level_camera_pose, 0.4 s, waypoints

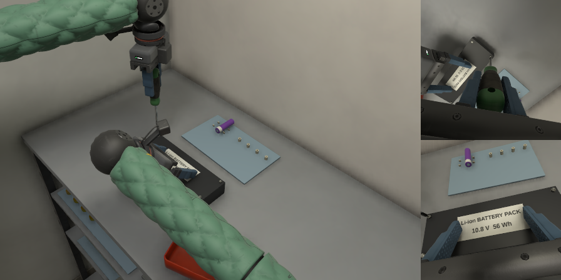R -60 642 633, 53 65 54, 72 0 -70, 100. L -118 500 743, 0 100 0, 30 0 96, 32. Base. Camera 698, 2 67 74, 100 -4 0
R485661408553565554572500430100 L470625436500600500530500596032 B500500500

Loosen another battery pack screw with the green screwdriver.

R485662408552565555572500431100 L471625436500600500594500535000
